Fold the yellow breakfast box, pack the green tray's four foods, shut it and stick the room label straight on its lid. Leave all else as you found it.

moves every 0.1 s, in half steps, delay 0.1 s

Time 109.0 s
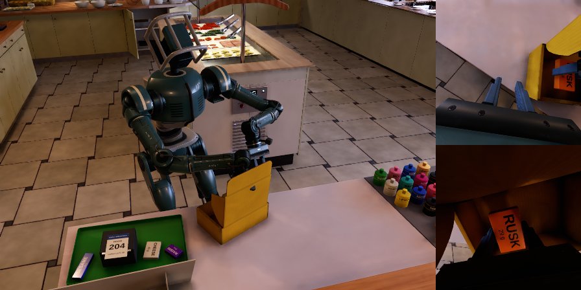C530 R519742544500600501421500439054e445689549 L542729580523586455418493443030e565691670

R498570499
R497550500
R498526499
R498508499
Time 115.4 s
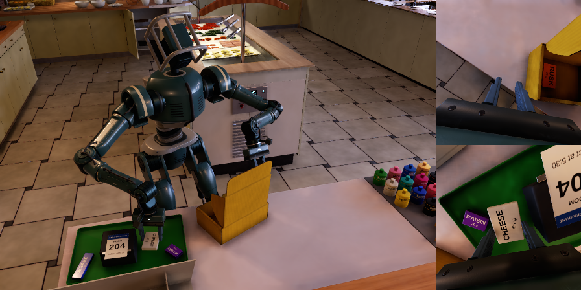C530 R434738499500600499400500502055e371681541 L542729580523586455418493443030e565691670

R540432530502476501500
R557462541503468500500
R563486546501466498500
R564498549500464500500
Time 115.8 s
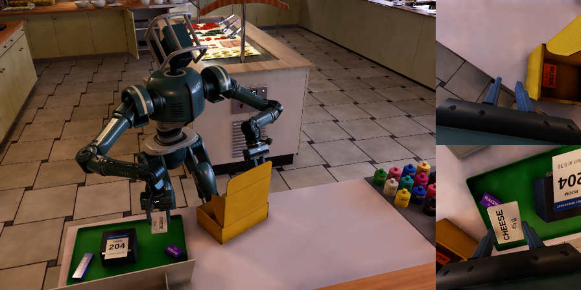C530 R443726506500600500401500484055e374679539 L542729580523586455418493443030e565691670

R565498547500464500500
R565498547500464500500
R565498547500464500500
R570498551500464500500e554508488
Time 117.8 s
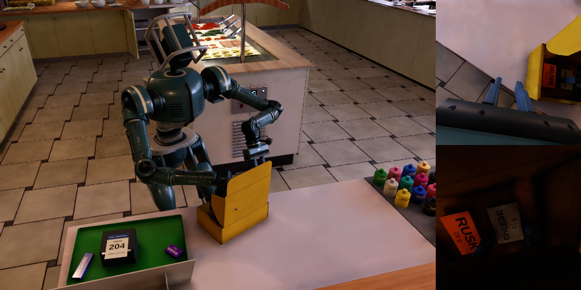C530 R501754533500600500421500439055e426696543 L542729580523586455418492443030e565691670

hold
R500500500499500502509
hold
R500500500500500500500
hold
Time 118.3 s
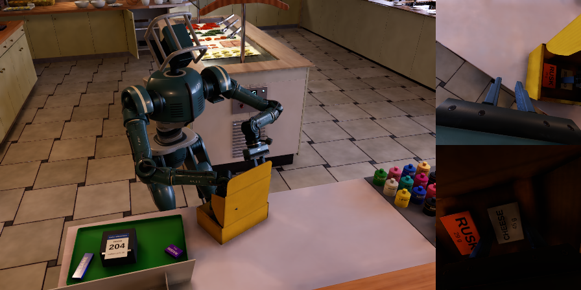C530 R501754534500600499421499439064e426696543 L542729580523586455418492443030e565691670

hold
R500494500
R500482500e499488492
R500444500e498474483
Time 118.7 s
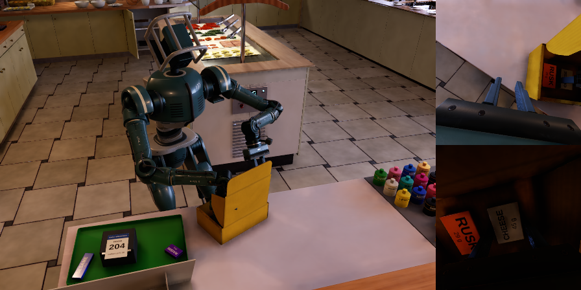C530 R501753534500600500421500439064e426695543 L542729580523586455418492443030e565691670

R498408503e496464479
R479396511
R457408520
R430432509
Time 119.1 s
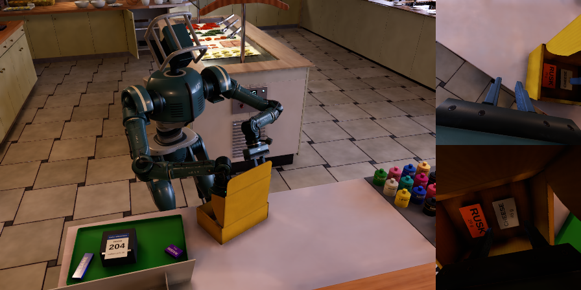C530 R499737535500600499421500439064e424689539 L542729580523586455418492443030e565691670

R410456492502502501487
R401478467
R402494447502500501500
R408504432502496501500
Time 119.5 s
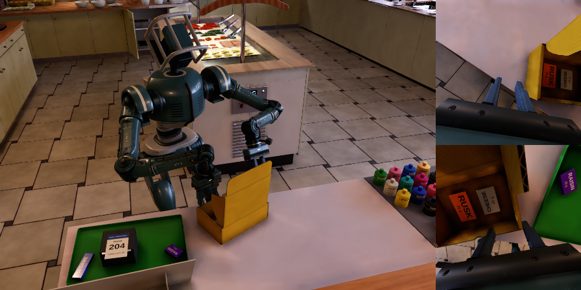C530 R479726531500600499420500439051e403686535 L542729580523586455418492443030e565691670

R419512425502492501500
R432522415502488501500
R444532409500484500500
R449538406500482500500
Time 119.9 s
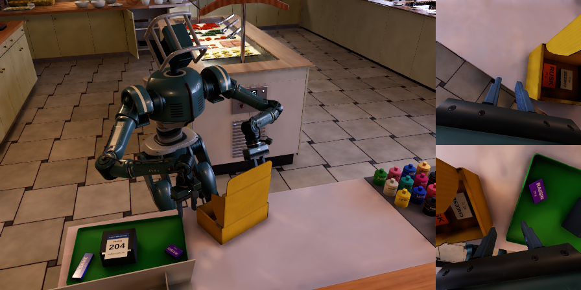C530 R463729514500600500425500434051e390683535 L542729580523586455418492443030e565691670

R453542406500482500500
R463558424500484500500e500500500
R471570445499488502500
R486548472
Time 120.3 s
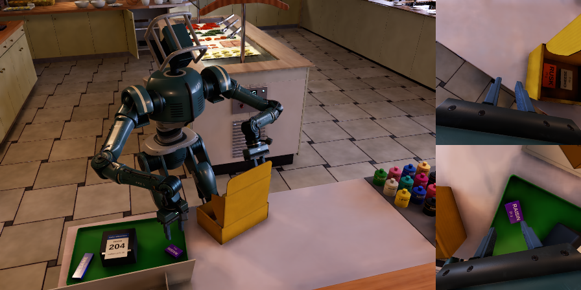C530 R454740497500600501433501425051e390684536 L542729580523586455418492443030e565691670

R496518492
hold
R500500500
R500504500
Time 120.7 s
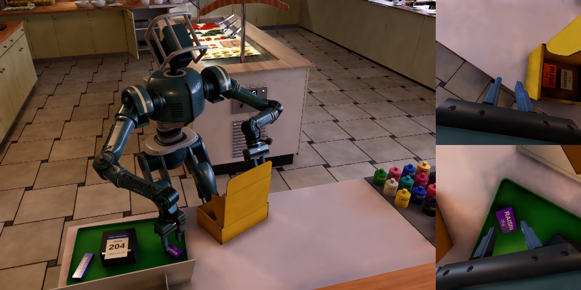C530 R452744494500600500435500424051e390684536 L542729580523586455418492443030e565691670

R502522501498496499500
R502540504498492499500
R500544503500494500500
R500534500
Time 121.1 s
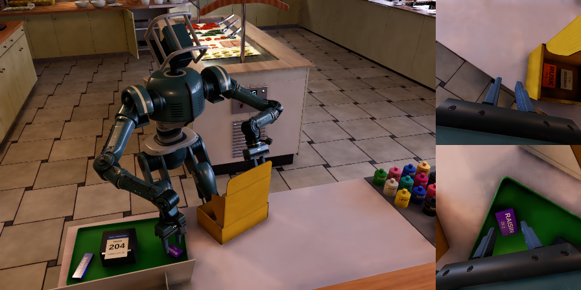C530 R453749495500600499437500423051e390686536 L542729580523586455418492443030e565691670

R502518501
R502506501
hold
R500500500500500500497
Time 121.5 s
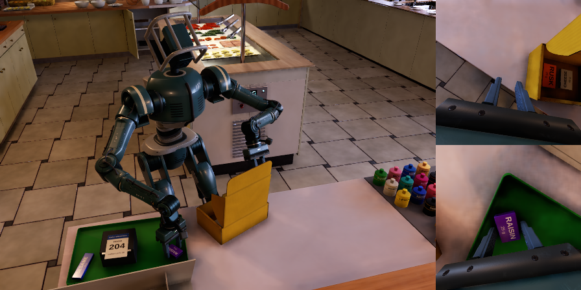C530 R453753495500600500437500422051e391688537 L542729580523586455418492443030e565691670

hold
hold
R501498498500500500497
hold
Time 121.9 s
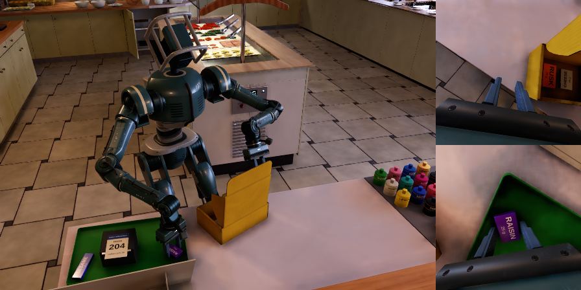C530 R453753495500600500437500422045e392688537 L542729580523586455418492443030e565691670

R500500500500500500497
hold
R498500499500500500497
hold
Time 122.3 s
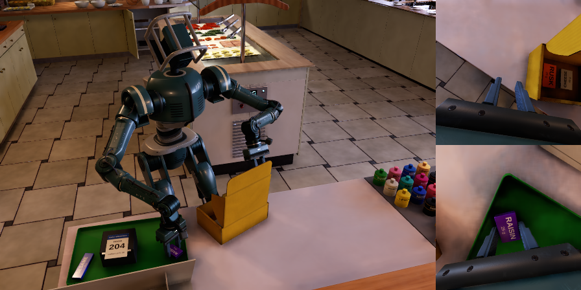C530 R453753495500600500437500422040e392688537 L542729580523586455418492443030e565691670

R500500500500500500497
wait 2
R500494500
R500466500
R500440500
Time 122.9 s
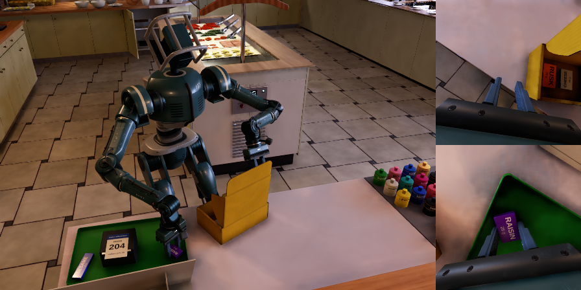C530 R453752495500600500437500422039e391687537 L542729580523586455418492443030e565691670

R500454500
R500482500
hold
hold
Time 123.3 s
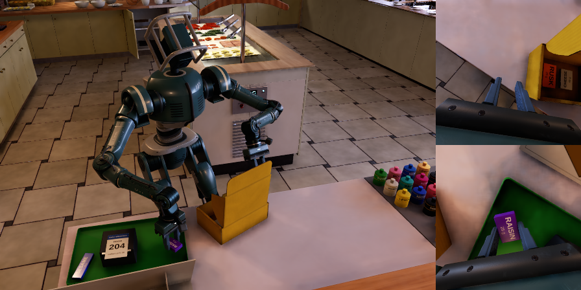C530 R453745495500600500437500422039e390685536 L542729580523586455418492443030e565691670

R508460516500504500500
R519424535500508500500
R533428563498514499500
R543454586500520500500e502494497
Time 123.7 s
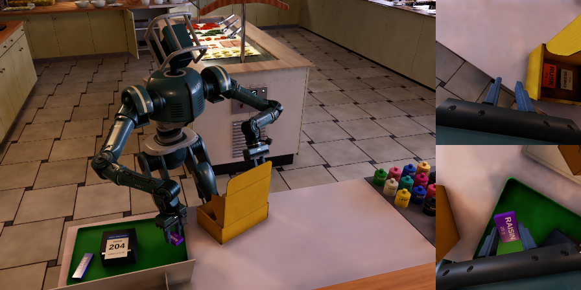C530 R454736498500600499435500424039e389683535 L542729580523586455418492443030e565691670

R549466598500522500500
R552468597501522498500
R564478591501518498500
R575488583502512501500
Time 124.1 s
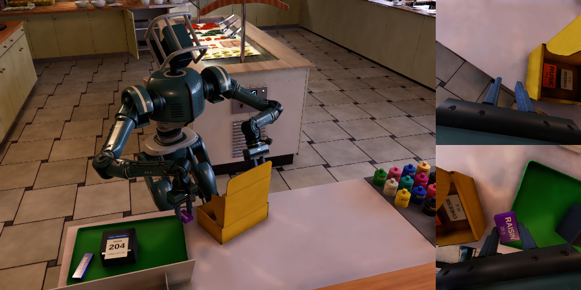C530 R464728518500600499424500435039e391683535 L542729580523586455418492443030e565691670

R588496572502506501500
R594502564
R600508557
R604512549
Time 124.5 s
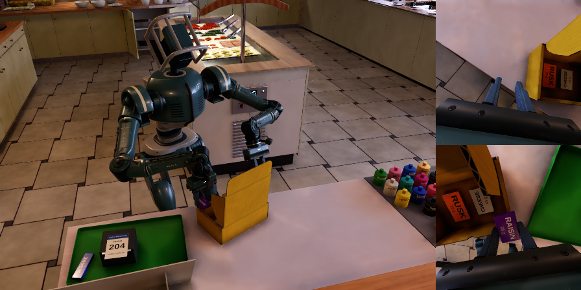C530 R482726534500600500421500439039e408687535 L542729580523586455418493443030e565691670

R606516536e601496522
R606522526498500499500
R603530521
R592544518
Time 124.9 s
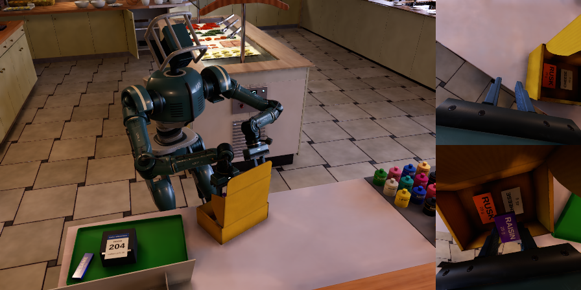C530 R505730542500600500421500439039e431687540 L542729580523586455418493443030e565691670

R560562511
R526574502
R504568498
R498550499
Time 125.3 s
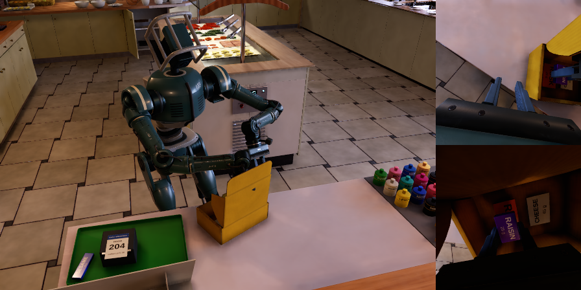C530 R518742545500600500420500439039e443689548 L542729580523586455418493443030e565691670

R500526500
hold
hold
hold
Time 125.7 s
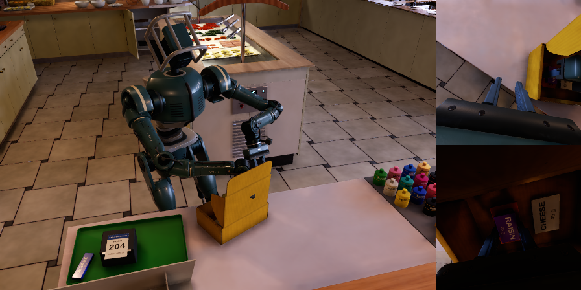C530 R518749545500600500421500439039e443692550 L542729580523586455418492443030e565691670

R498500499500500500511
hold
R500500500
hold
R500496500
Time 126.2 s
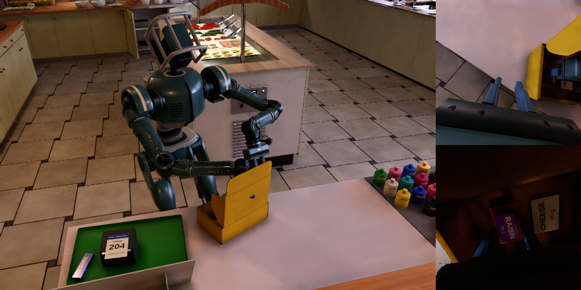C530 R518749545500600500421500439050e443692550 L542729580523586455418492443030e565691670

R500490500
R496466499
R491426498
R468412493e470470464
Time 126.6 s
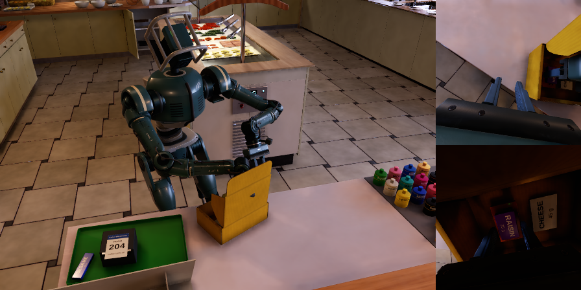C530 R518746545500600500421500439050e443691549 L542729580523586455418492443030e565691670

R431432485
R403458479
R393468479
R392476473502500501495
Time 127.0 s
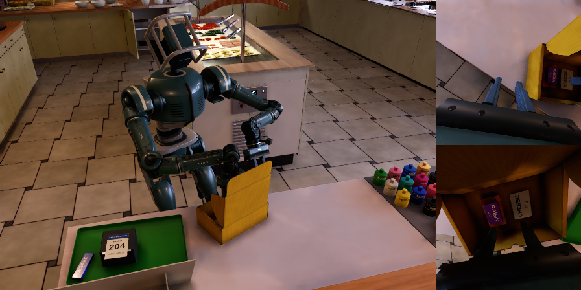C530 R502730541501600499421500439050e425688539 L542729580523586455418492443030e565691670

R394484461
R396490451
R400494443
R401496442502502501500e404478494
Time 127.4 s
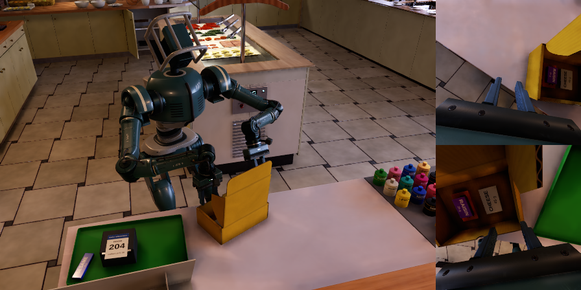C530 R483726534501600499421500439048e409687536 L542729580523586455418492443030e565691670

R400498443502508501500
R398498445500514500500
R398500449500520500500
R397502454500524500500
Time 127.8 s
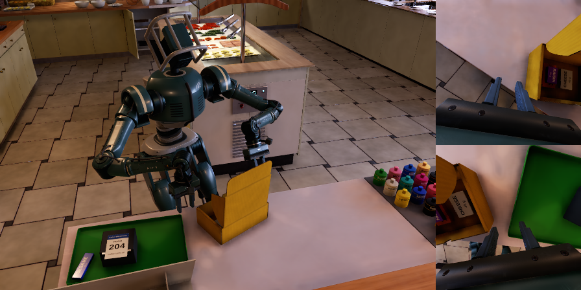C530 R461726522501600500418500443045e388683536 L542729580523586455418492443030e565691670

R397502454499524502500
R395502453500524503500
R395502453502524501500
R395502453500524500500
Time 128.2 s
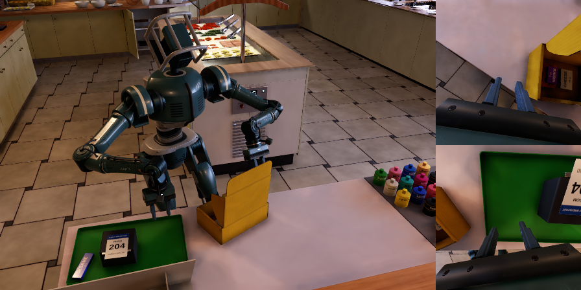C530 R439726511500600499409500459045e370677541 L542729580523586455418492443030e565691670

R395502453500524500500
R394502454500526500500
R394502454500526500500
R397502454499524502500
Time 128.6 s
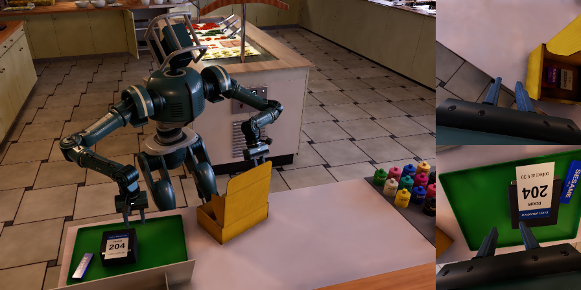C530 R416726501500600500403500476045e357669547 L542729580523586455418492443030e565691670

R397502454499524502500
R395502453500524500500
R394502454500524500500
R400512456499524502500
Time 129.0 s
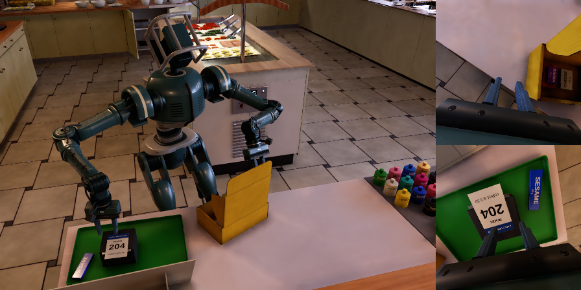C530 R394727491500600500400500494045e350663552 L542729580523586455418492443030e565691670

R409530461499522502500
R435558470500514500500
R468590486500506500500
R492584497
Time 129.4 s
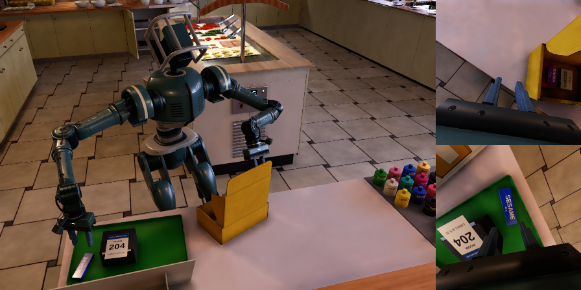C530 R375736482501600500401501510045e351666551 L542729580523586455418492443030e565691670

R502544501499500502500
hold
hold
R500500500
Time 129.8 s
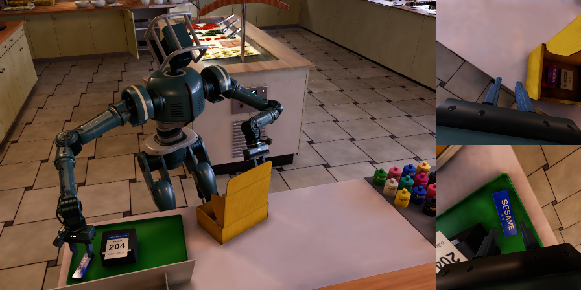C530 R374744482500600500401500511045e352668551 L542729580523586455418492443030e565691670

R501512496
R503532487500496500500e521520483
R503542482
R503538490
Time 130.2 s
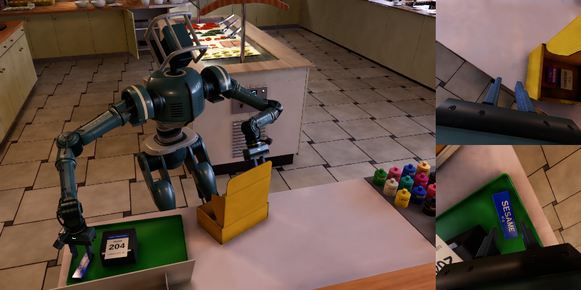C530 R375748481500600500400500509045e354670549 L542729580523586455418492443030e565691670

R501526498
R500512500
hold
hold
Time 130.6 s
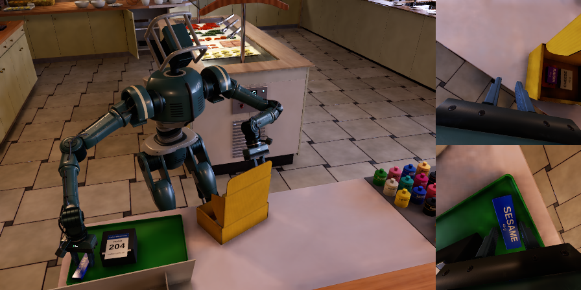C530 R375753479500600500400500509045e357673548 L542729580523586455418492443030e565691670

R499500502500500500497
hold
R500500500500500500497
hold
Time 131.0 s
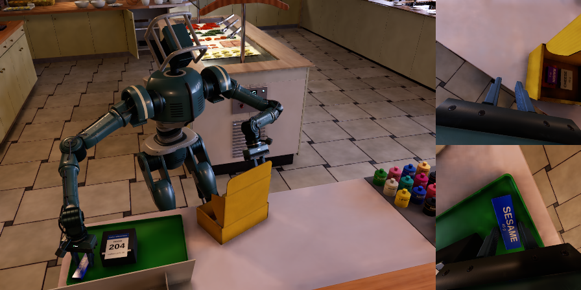C530 R375754480500600500400500509039e357673548 L542729580523586455418492443030e565691670

R500500500500500500497
hold
R500500500500500500497
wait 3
R500482500
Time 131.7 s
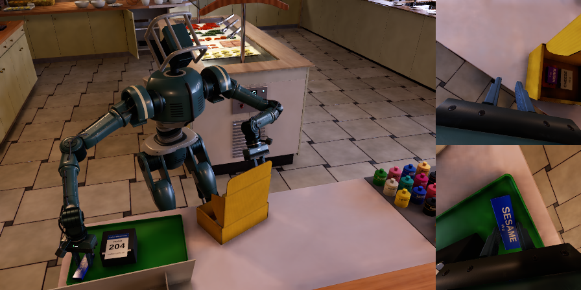C530 R375754480500600500400500509035e357673548 L542729580523586455418492443030e565691670

R500448500
R501442498
R500468500
hold
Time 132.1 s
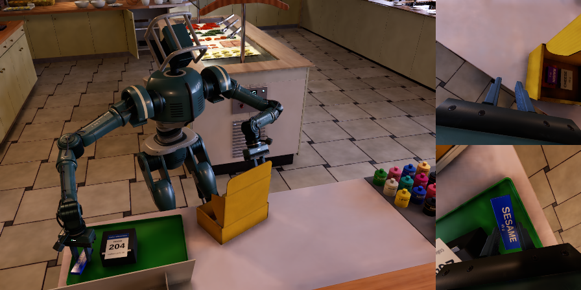C530 R375745480500600499400500509035e354669549 L542729580523586455418492443030e565691670

hold
hold
R500476500
R500452500
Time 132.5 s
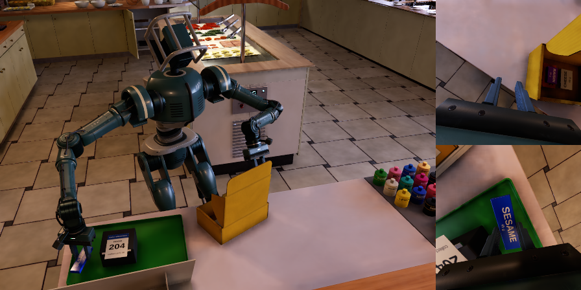C530 R375745480500600500400500509035e354669549 L542729580523586455418492443030e565691670

R500440500
R508442503
R535444514500492500500
R565450530500484500500
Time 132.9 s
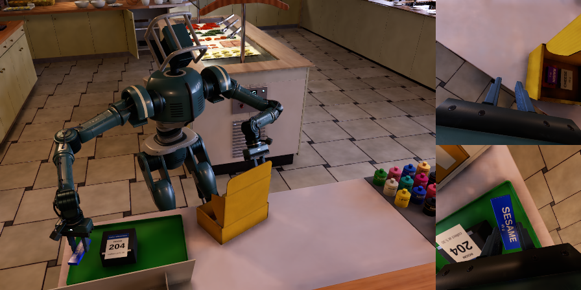C530 R376732480500600499400500508035e351664551 L542729580523586455418493443030e565691670

R588468542502480501500
R599488548503478500500
R605500547501476498500
R606500549501476498500
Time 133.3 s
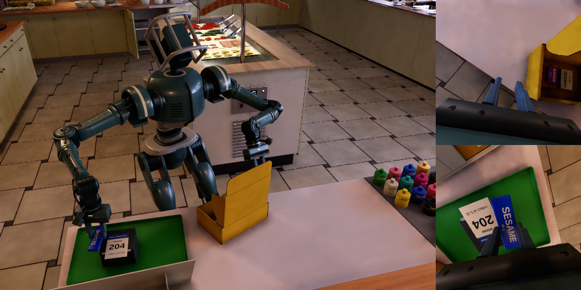C530 R395726489500600500400500492035e352664550 L542729580523586455418493443030e565691670

R605500550500476500500
R604500549500476500500
R604500549501476498500e539528475
R605498550501476498500e546528472
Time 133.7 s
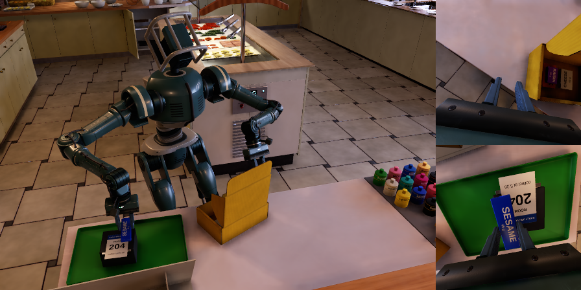C530 R415726499499600499403499477035e357669547 L542729580523586455418493443030e565691670

R605498550500476500500e556528470
R605500550500476500500e562534472
R604498549501476498500
R602500551501476498500
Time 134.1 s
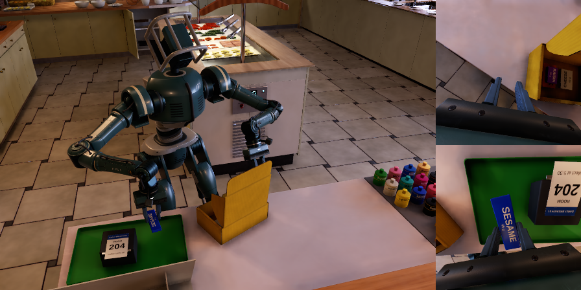C530 R440726511500600500409500458035e373677539 L542729580523586455418493443030e565691670

R605498550500476500500
R605498550500478500500
R603500553500482500500
R599502555500486500500
